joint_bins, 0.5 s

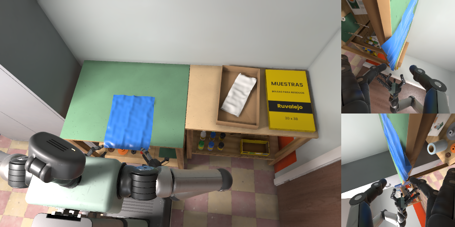R joints 26 64 -121 120 57 11 -139, 295 -124 841, 68 71 -20, -28 0 -96, 51, tips 0 -35 145, 23 102 129, 0 34 147, -23 103 129. L joints 27 64 -122 120 58 11 -138, 292 125 841, 68 -71 -20, 29 1 96, 51, tips 0 35 145, 23 -103 129, 0 -34 147, -23 -102 130. Torso joints 759. Base. Camera -48 -402 2150, 42 10 -90, 10 -99 -6

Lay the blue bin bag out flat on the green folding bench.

95 88 151 53 167 168 129 105 128 128 128 128 128 128 128 128 128 128 128 128 94 88 152 53 167 168 128 104 128 128 128 128 128 128 128 128 128 128 128 128 129 128 128 128
